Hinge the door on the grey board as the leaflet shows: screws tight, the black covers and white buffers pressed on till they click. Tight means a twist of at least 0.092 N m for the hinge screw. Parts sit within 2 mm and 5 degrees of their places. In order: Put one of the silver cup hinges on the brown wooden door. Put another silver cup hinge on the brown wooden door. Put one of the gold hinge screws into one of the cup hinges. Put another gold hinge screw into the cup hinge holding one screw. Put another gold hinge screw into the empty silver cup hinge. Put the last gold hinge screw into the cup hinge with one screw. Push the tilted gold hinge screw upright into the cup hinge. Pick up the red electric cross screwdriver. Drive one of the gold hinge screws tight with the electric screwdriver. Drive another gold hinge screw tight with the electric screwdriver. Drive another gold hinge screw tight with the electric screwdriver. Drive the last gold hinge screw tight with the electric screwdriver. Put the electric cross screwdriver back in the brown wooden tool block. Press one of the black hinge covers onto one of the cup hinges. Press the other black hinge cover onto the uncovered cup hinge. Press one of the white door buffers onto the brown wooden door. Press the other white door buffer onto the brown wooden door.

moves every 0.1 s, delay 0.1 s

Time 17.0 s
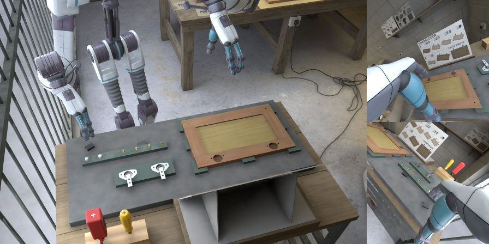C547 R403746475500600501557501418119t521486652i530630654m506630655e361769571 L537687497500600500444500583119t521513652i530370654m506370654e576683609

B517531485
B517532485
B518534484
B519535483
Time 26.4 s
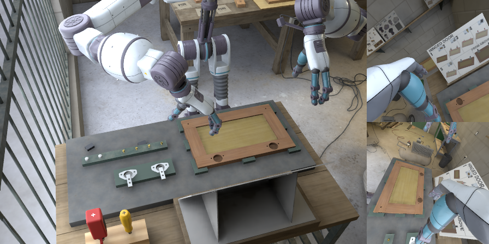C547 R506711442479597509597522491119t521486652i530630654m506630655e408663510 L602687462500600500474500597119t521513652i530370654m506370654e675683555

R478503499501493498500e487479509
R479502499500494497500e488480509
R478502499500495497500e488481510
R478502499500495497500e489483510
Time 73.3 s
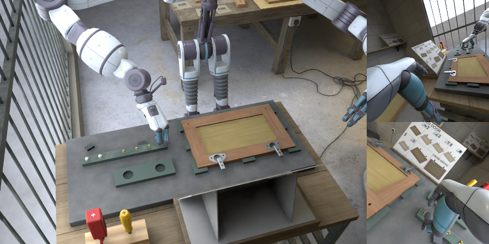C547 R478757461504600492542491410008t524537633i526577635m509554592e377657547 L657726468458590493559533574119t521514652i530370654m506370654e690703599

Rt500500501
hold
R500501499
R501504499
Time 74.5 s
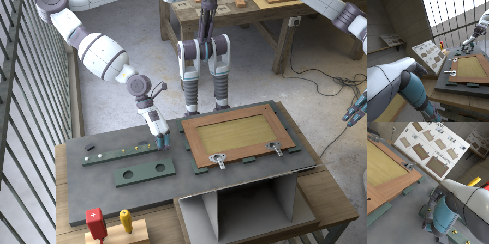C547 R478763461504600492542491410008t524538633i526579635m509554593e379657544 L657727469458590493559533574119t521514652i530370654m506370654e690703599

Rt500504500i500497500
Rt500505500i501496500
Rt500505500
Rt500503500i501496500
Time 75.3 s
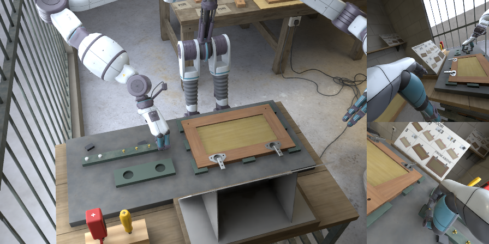C547 R478763461504600492542491410000t524544633i527571636m509554593e379657544 L657726469458590493559533574119t521514652i530370654m506370654e690703599

Rt500499500i500499500
Rt500500499i500499499m500500498
Rm500500497
Rt500503499i500498499m500500496
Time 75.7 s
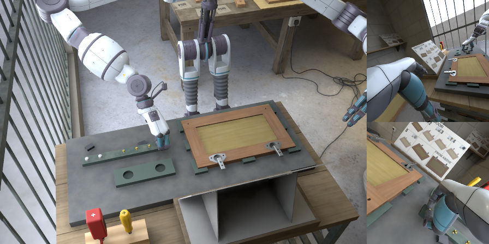C547 R478762461504600492542491410000t524544633i527570635m509554592e379657544 L657726469458590493559533574119t521514652i530370654m506370654e690703599

Rm500500497
hold
Rt500501500m500500499
R500499500m500500499
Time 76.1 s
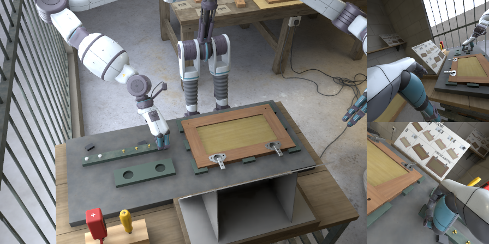C547 R478762461504600492542491410000t524545633i527569635m509555589e379657544 L657726469458590493559533574119t521514652i530370654m506370654e690703599

R500498500
R500496500
R500495500
R500494500
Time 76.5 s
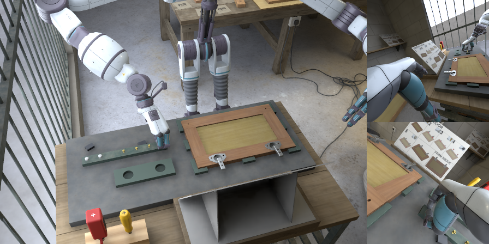C547 R479761461504600492542491410000t524545633i527569635m509555588e379657545 L657726469458590493559533574119t521514652i530370654m506370654e690703599

R500493500
R500490500
R500487500
R507484501
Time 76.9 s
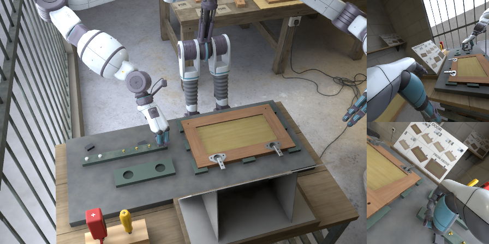C547 R478757461504600492542491410000t524545633i527569635m509555588e378656547 L657726468458590493559533574119t521514652i530370654m506370654e690703599

R519481501
R532484500499500500500
R544493500498500500500e520499466
R550499500497500500500e526500459
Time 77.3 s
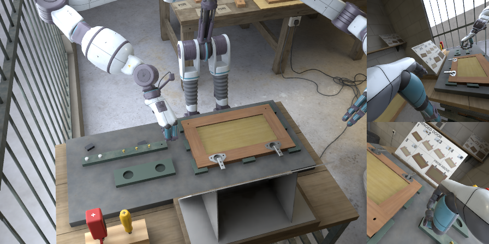C547 R491751461504599491542490410000t524545633i527569635m509555588e382655538 L657726469458590493559533574119t521514652i530370654m506370654e690703599

R552500499e529503458
R552500500498500499500e532505459
R551500501497500499500e534506460
R551500501e537507462
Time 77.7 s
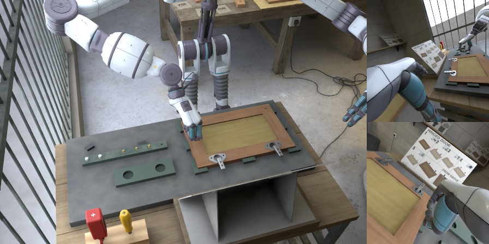C547 R514751460505599487542486410000t524545633i527569635m509555588e396657520 L657727468458590493559533574119t521514652i530370654m506370654e691703599

R551500501498500500500e539508463
R552499500497500499500e541508465
R551502501497500500500e543510467
R552499500497499500500e544509470
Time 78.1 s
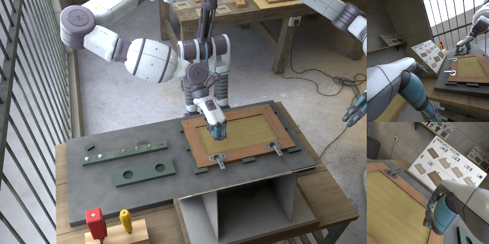C547 R540751460505598483542483411000t524545633i527569635m509555588e414661504 L657726468458590493559533574119t521514652i530370654m506370654e690703599

R552499501497499499500e546508472
R551502502498500499500e547509474
R551500500497500499500e548509477
R551499500e549509480
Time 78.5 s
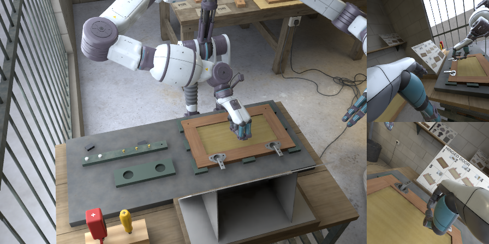C547 R560751460506598480542480412000t524545633i527569635m509555588e435664493 L657726468458590493559533574119t521514652i530370654m506370654e690703599

R551500501498500500500e549509482
R551500501497500499500e550509485
R551500501497500499500e550508488
R545503500497500499500e545509491
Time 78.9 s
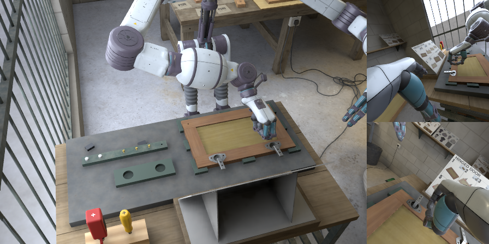C547 R582751460506597477542477412000t524545633i527569635m509555588e457668486 L657726468458590493559533574119t521514652i530370654m506370654e690702599

R536509500e537512494
R523514500e525513498
R511514500
R502509500
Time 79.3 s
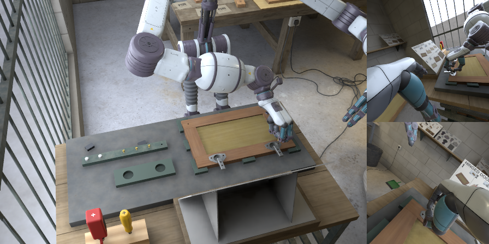C547 R594756460507597476542475413000t524545633i527569635m509555588e469672484 L658726468458590493559533573119t521514652i530370654m506370654e690702599

R499506501499500500500
hold
R500500500
hold
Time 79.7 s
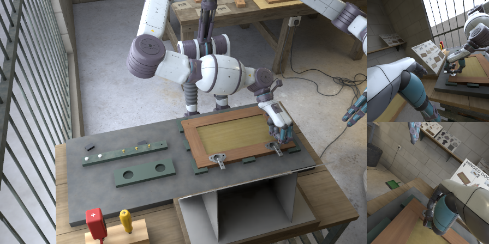C547 R593757460507597475542474413000t524545633i527569635m509555588e469674485 L657726469458590493559533574119t521514652i530370654m506370654e690703599

R501501500
R502503501500500499500
R502503501
R501503501
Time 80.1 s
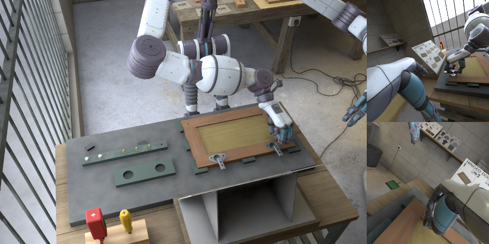C547 R594758461507597475542474413000t524545633i527569635m509555588e469675485 L657726469458590493559533574119t521514652i530370654m506370654e690703599

R501502500499500500500
hold
R500501501
hold
